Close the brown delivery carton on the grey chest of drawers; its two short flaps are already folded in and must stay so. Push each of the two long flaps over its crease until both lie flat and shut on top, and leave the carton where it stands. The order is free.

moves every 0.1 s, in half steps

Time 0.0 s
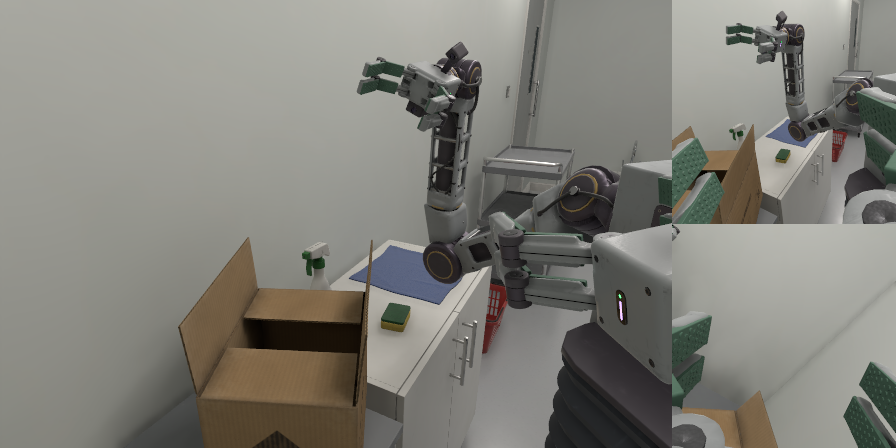C521 R520510426437507423428458555112e565605481 L543527327502508600598478500112e595601237

R503498499500500500460 L503498499500500500460
R492502499502502496460 L501502507496498498460
R476510501504506491460 L498508519490494498460
R455520503507510483460 L497514533484490497460
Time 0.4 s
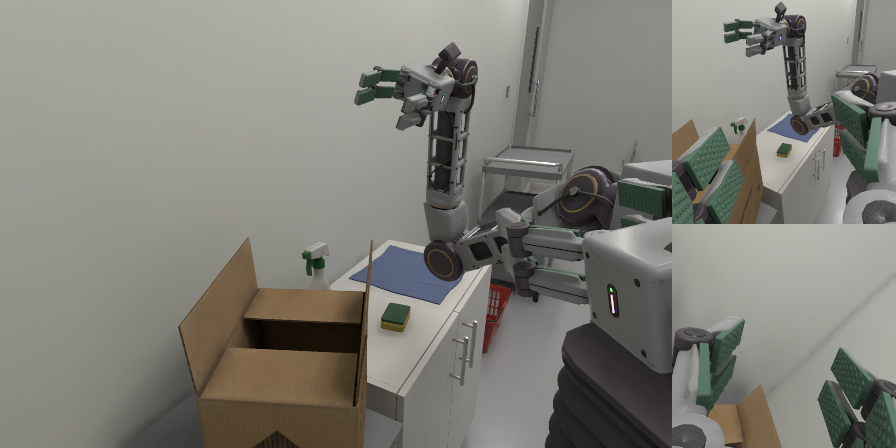C521 R515512426435512425427461556064e565604483 L543528330499513599597477504074e594600236

R437530504508514477460 L493522547476486494460
R424538504509516473460 L493526558473484493460
R419542507509516473460 L492530560470482494460
R416542508512518472477 L490532559470482494471
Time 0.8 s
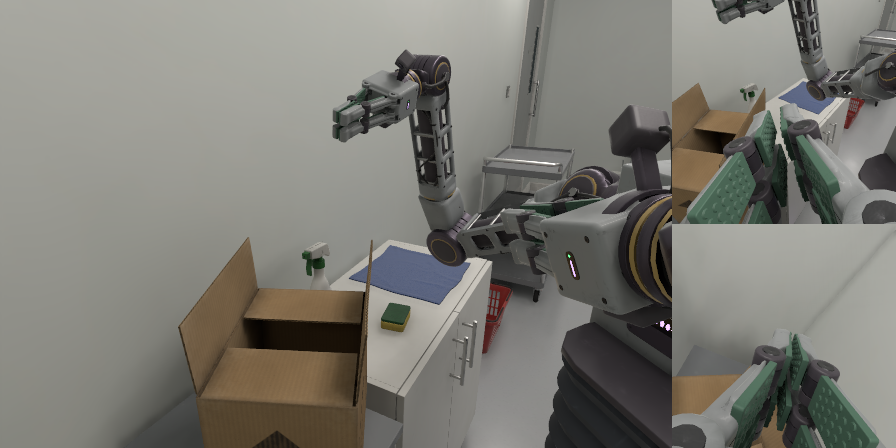C521 R501520427432527432427470561002e568597489 L541534341490531595595475518008e589589233

R417544506512518472500 L491534561470482494500
R418544504510518472500e498442530 L491534561470482494500
R420544505509518473500 L493534558472482494500
R427540503510516476500 L493532551475482493500
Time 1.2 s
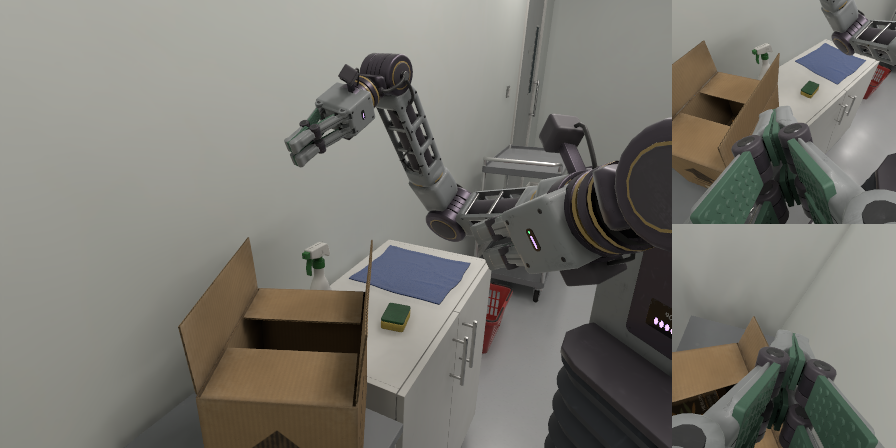C521 R480532429432549445430482569000e568584496 L538543357480553582590476537000e579577236

R437536504509514480500 L494526545478484495500
R448532504506512481500e480456500 L496524540480488496500
R448530504506512481500e462480482 L496524540480488496500
R445532502508514482500e447494466 L495526541478488495500
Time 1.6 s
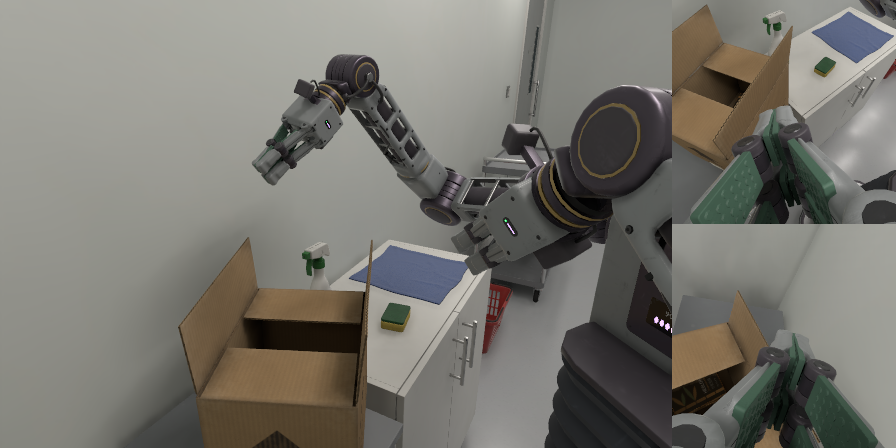C521 R467540431437562454435488575000e564574497 L536549366475566571585480549000e570568243

R441536501509514480500 L494528543478486495500
R434540502509514478500 L493532547476484494500
R427544503508516475500 L493534551473484493500
R425548503509518473500 L494536554470484494500
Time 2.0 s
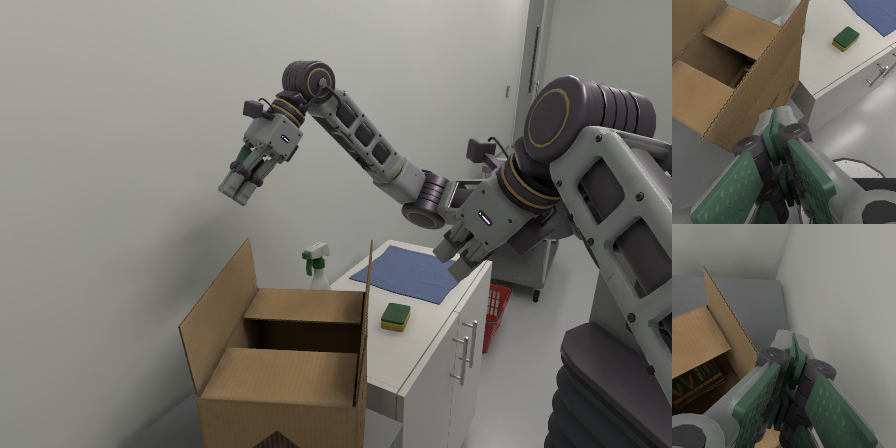C521 R451550432445576465442495581000e552573488 L534557377472580553578486561000e561558256

R428548502512518472500 L494538554470482494500
R432544501511516474500 L494536550472482494500
R437542499510516476500 L496534546475484493500
R452534499511514481500 L498526536478488495500
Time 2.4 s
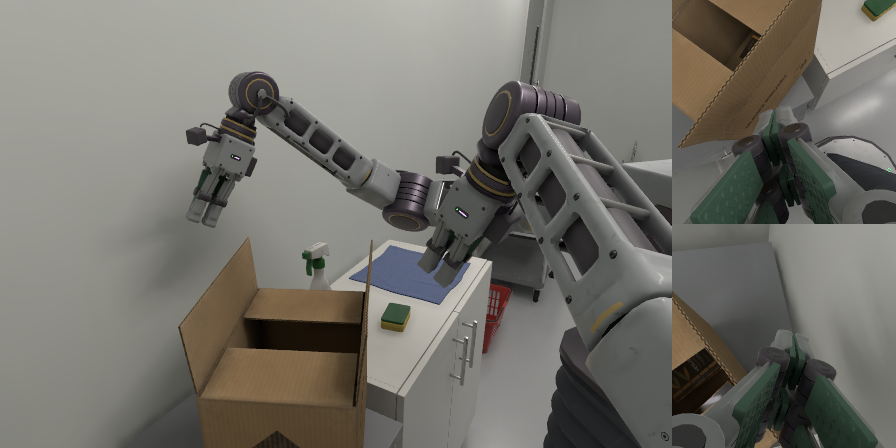C521 R436561433459588477451500587000e539569475 L532566389472591531569497572000e553547274

R468522499508510486500 L501518524484492497500
R484508497 L502508512
hold
L505498498500498500500
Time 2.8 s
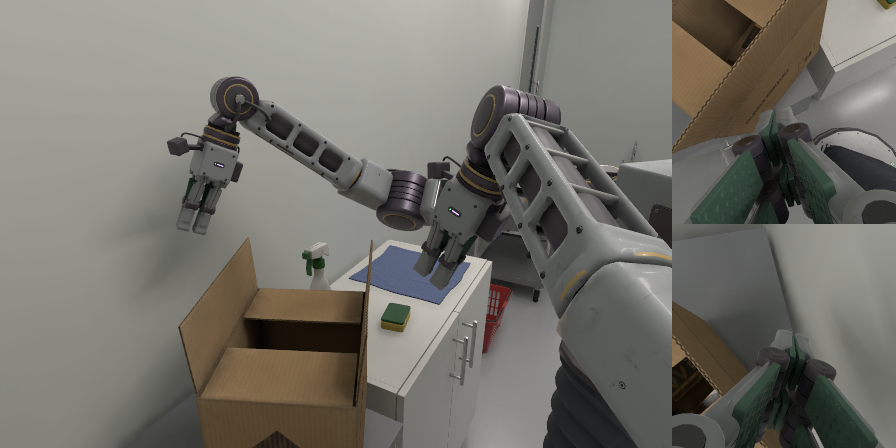C521 R432564434463591481454500589000e535566470 L531568391472592526567500574000e552545280

R503496497500500500500
hold
hold
R503496497
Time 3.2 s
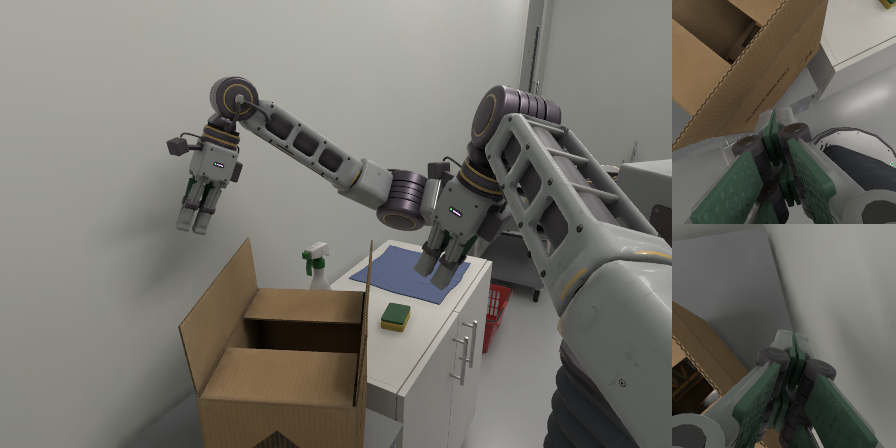C521 R432564434463591480454500589000e535566469 L532568391472592525567500574000e552544281

hold
R506494496
R508492497 L506494496
R506492496
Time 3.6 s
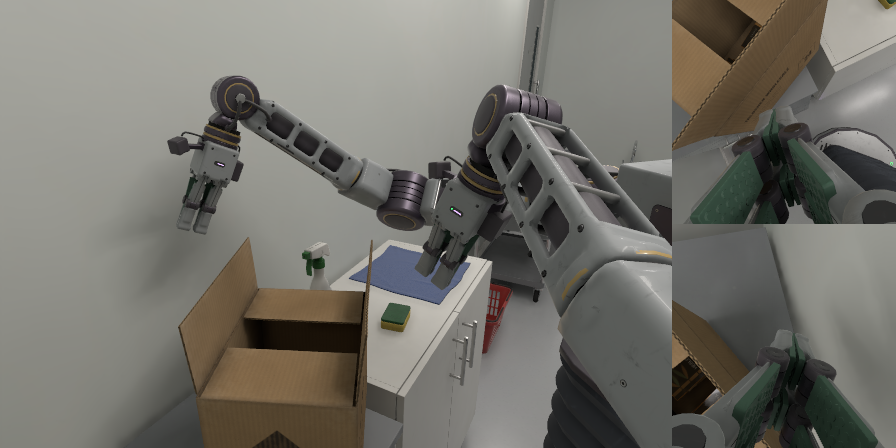C521 R433563433463591480454500589000e535566470 L532567391472592525567500574000e552544281

hold
hold
R503500499 L502500501
R502520501 L497514507
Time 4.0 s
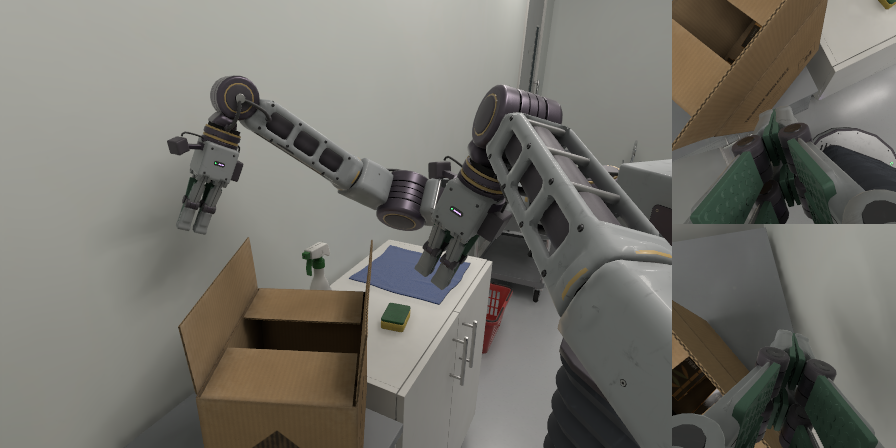C521 R433564433463591480454500589000e535566469 L532568391472592525567500574000e552544281

R499544502 L487534516
R497568503 L476556527
R499582502e514544508 L467568532
R516578498 L459566530
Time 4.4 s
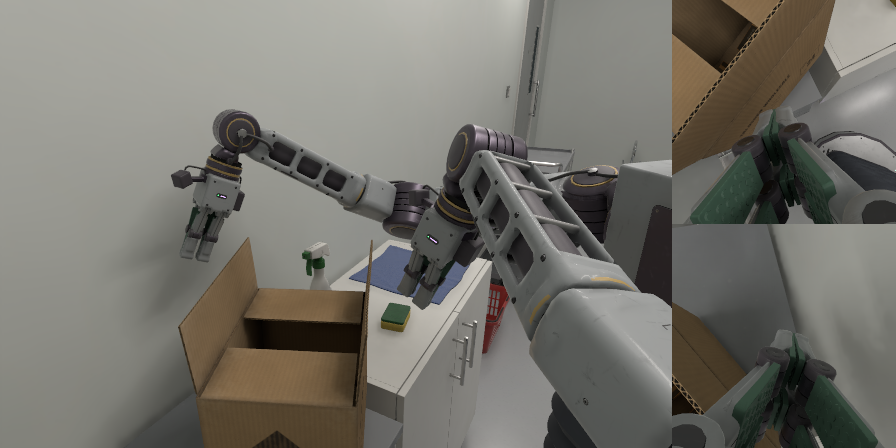C521 R432580434463591481454500589000e538573472 L525581398472593525567500574000e551549285

R537562494 L450556526
R560528491 L446528518
R578504490501500498500 L448502510503498503500
R583494490 L443488506503496503500
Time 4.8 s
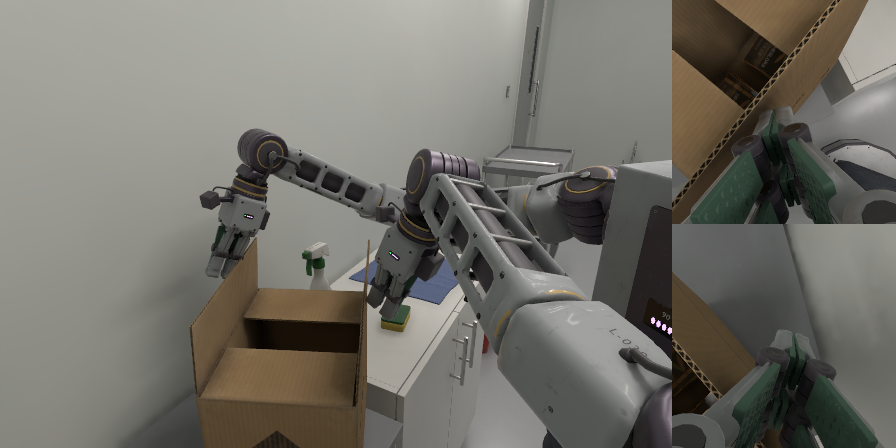C521 R445586432462591481454500589000e547579481 L513587402471592525566500575000e550552290

R578498490 L437490504503496503500
R567510492502498496500 L432502506503496503500
R557518494 L430516505503494503500
R548526494500500496500 L437530506503494503500
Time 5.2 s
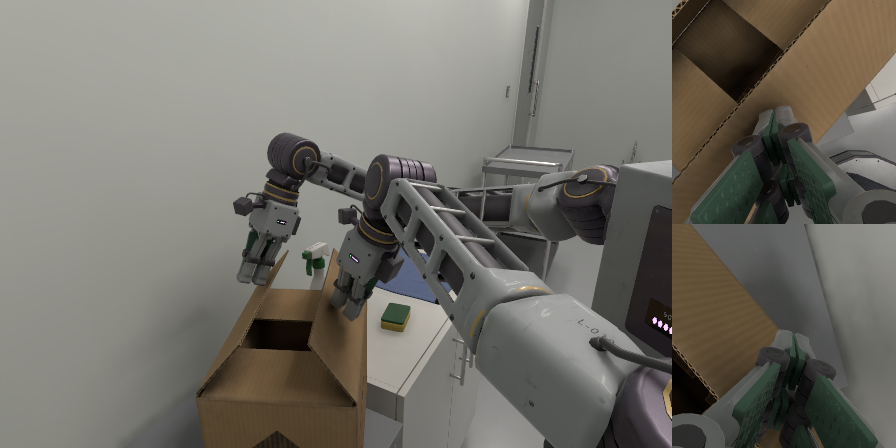C521 R459589430463591481454499589000e556579489 L498589404469592525563500577000e550553294

R541532496500500496500 L442538503503494503500
R533542494502498496500 L455546504503494503500
R526548496 L464548502503494503500
R516544498501500498500 L478540499501496503500
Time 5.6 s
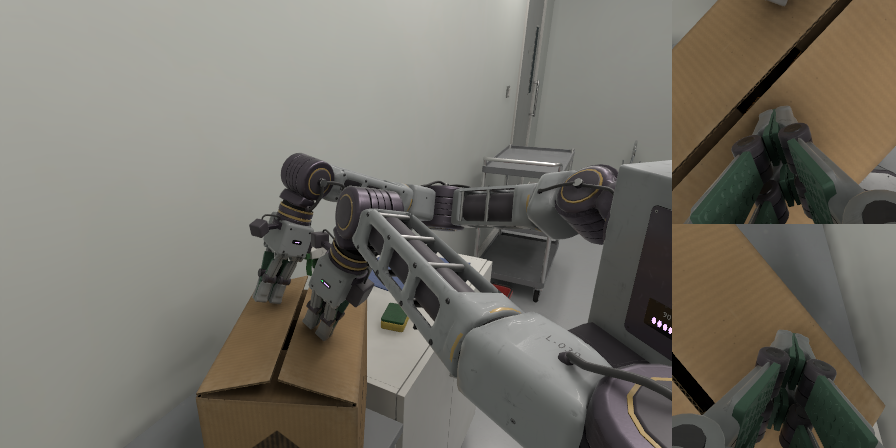C521 R465599430465592482453500588000e562580494 L488600405466591525560500580000e549557298

R507534499501500498500 L489530500501496503500
R503524497 L496522498
R503518499 L499516497
R503514499 L499512497
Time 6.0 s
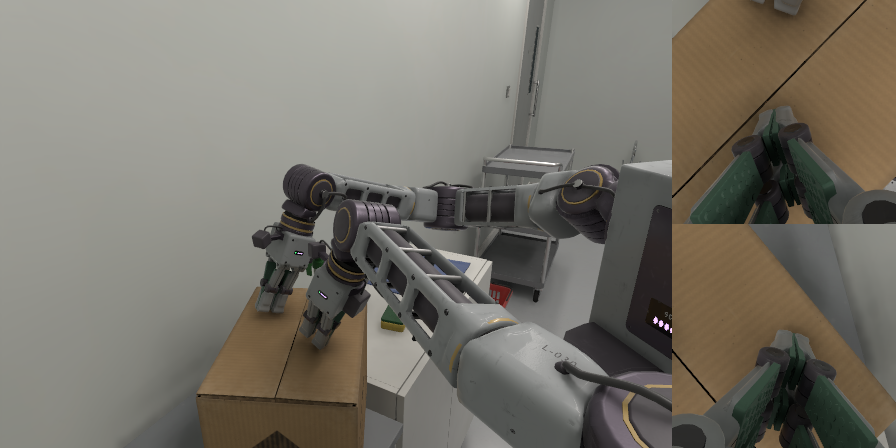C521 R465603430465592482453499588000e564580495 L487603405465590525559500581000e549559299

hold
hold
R508494501e498508495 L504494491
R517472505501500498540 L508472482500498500540e501494483
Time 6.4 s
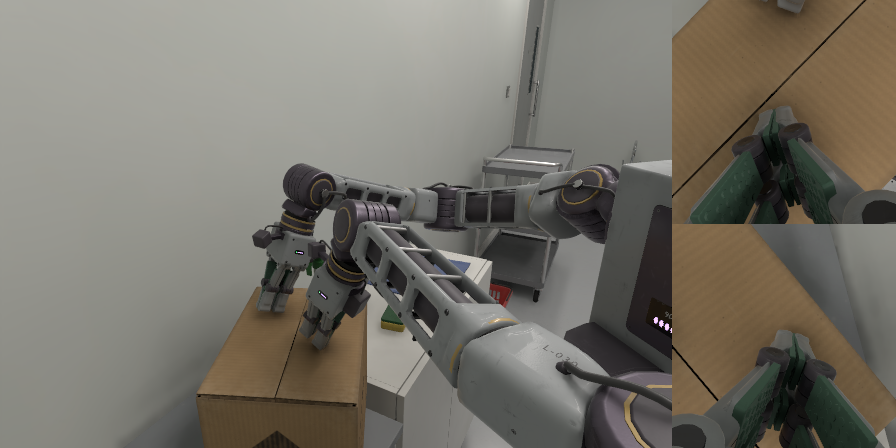C521 R465603430466592482453500588000e564581495 L487602404465590525559500581000e549559299

R533442510501500498540 L519442471500500500540e502486470
R549420512500500500540 L533420460500500500540
R563412516500500500540 L542414448499500502540
R571426517500498500540 L548428444500500500540
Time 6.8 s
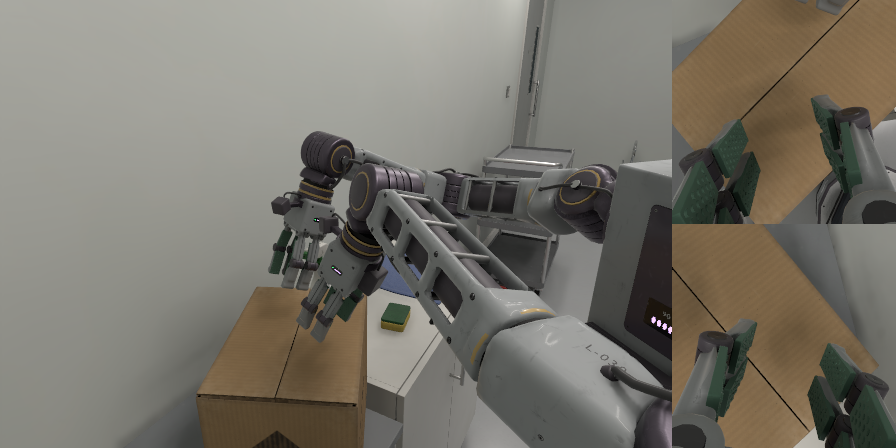C521 R474589433466592482453500588056e568574500 L492589396465590525559500581056e550554289

R562444518500500500540 L541444450500500500540
R552458516501500498540 L533458458498500499540
R546466513501500498525 L531466463499500497525
R544472510 L528472466
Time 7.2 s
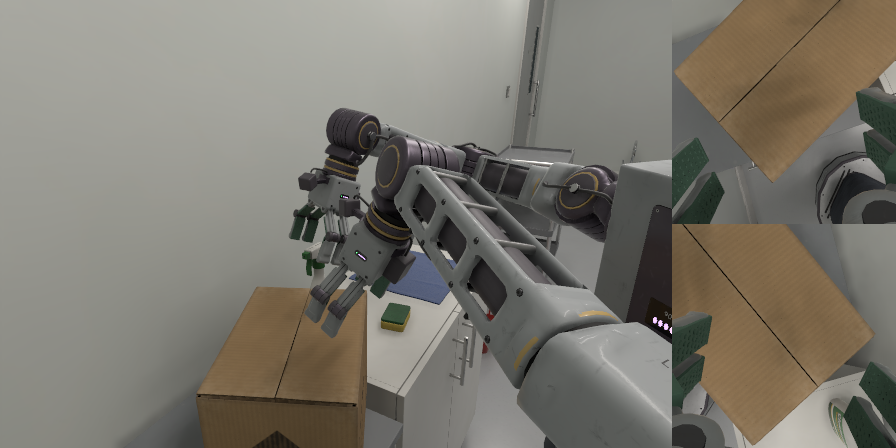C521 R487579436466592483453499588111e579560506 L500578386465590525559500581112e552550279

R541476507e553410518 L529478469
R531482504 L522484479
R515488504498500499500 L511490489
hold
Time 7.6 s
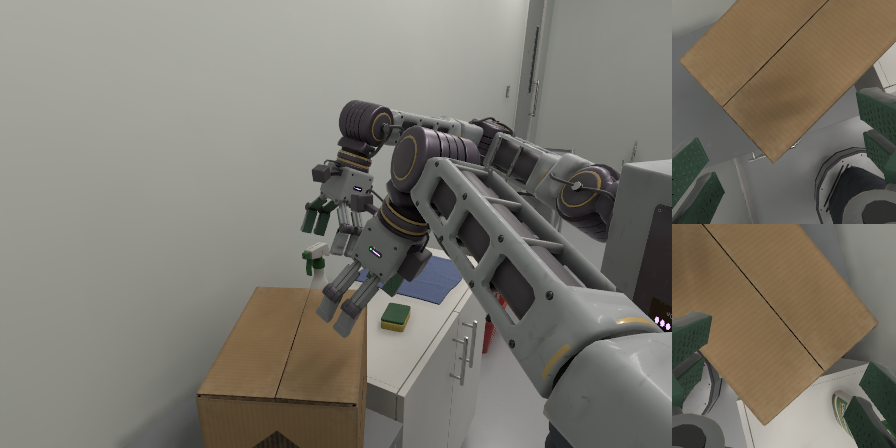C521 R492576437466592482453500588111e588545509 L503576382465590525559500581112e553549275

hold
R503498499
hold
hold
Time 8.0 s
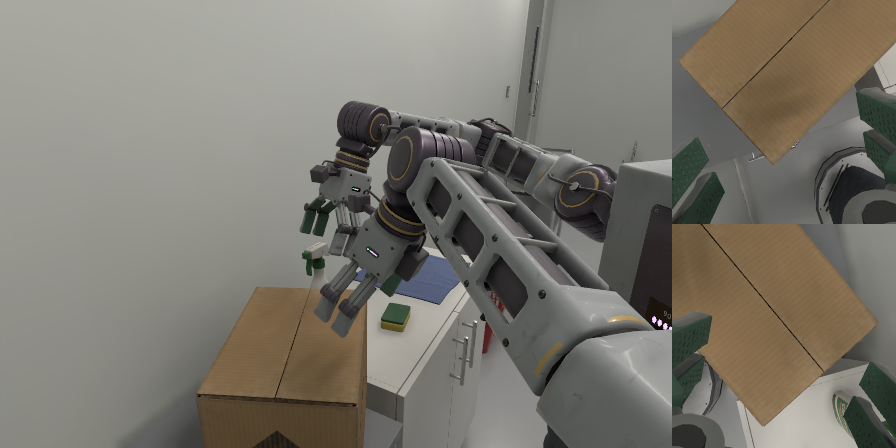C521 R491577437467593482453500588111e588545509 L503576383465590525559500581112e553549275

R507496499
hold
hold
hold
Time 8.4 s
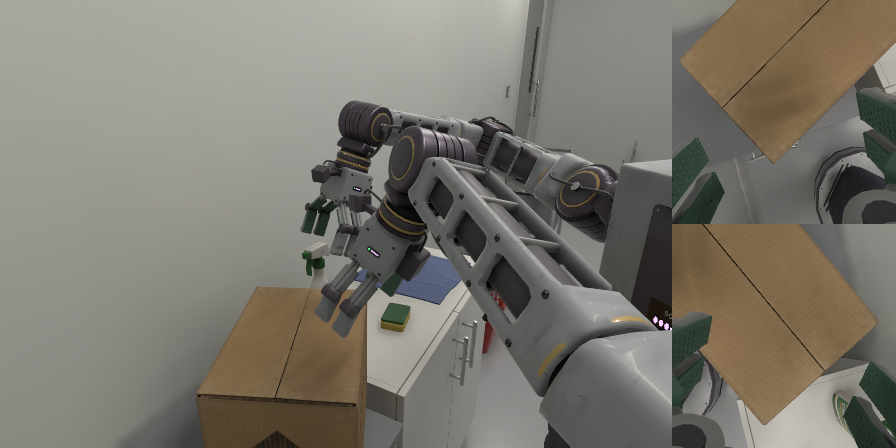C521 R491577437467593482453500588111e588544509 L503576383465590525559500581112e553549275

hold
R504496500
hold
hold
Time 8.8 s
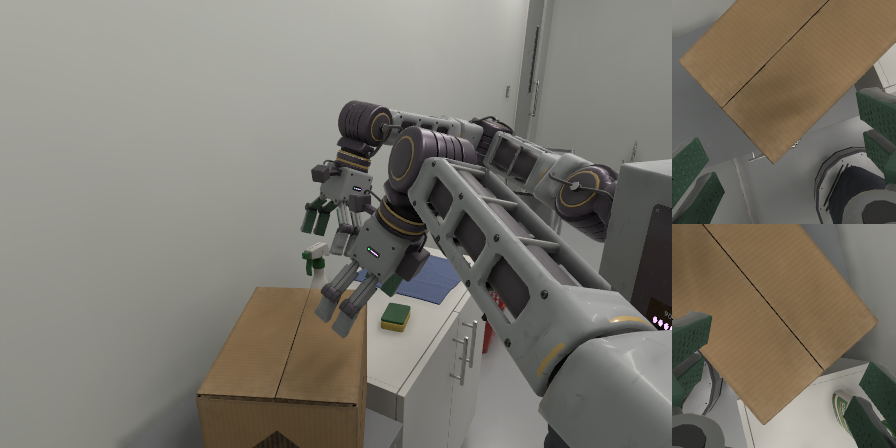C521 R491577437467593482453500588111e588544509 L503576383465590525559500581112e553549275

hold
hold
hold
hold
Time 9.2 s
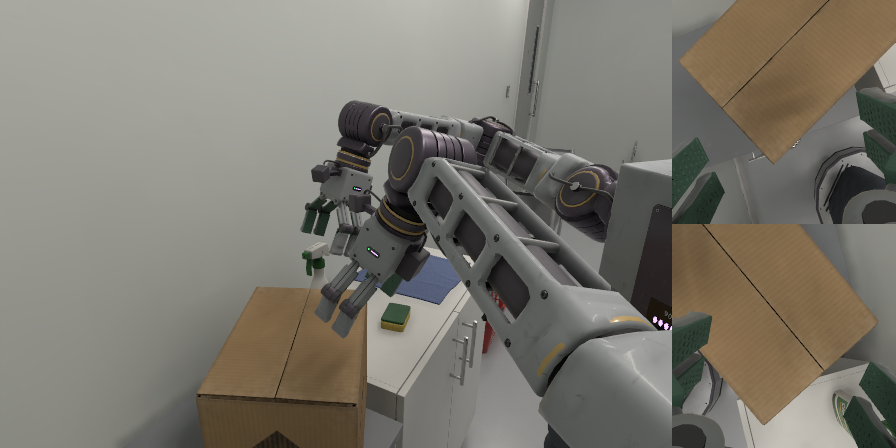C521 R491577437467593482453500588111e588544509 L503576383465590525559500581112e553549275

hold
hold
hold
hold
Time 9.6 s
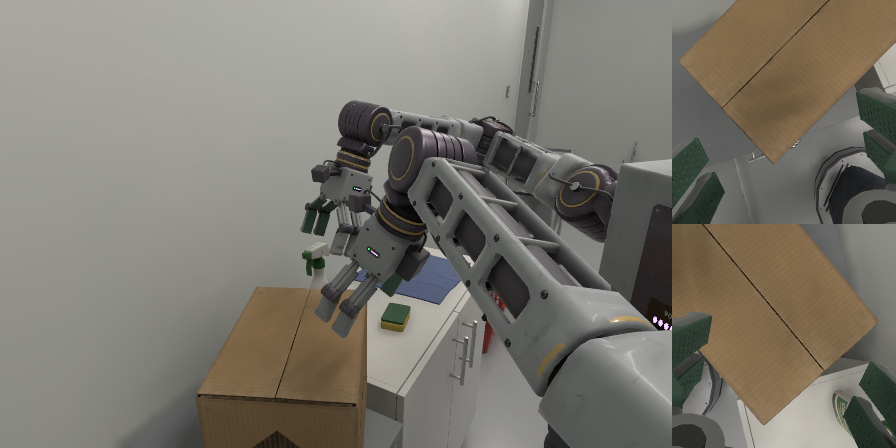C521 R491577437467593482453500588111e588544509 L503576383465590525559500581112e553549275

done
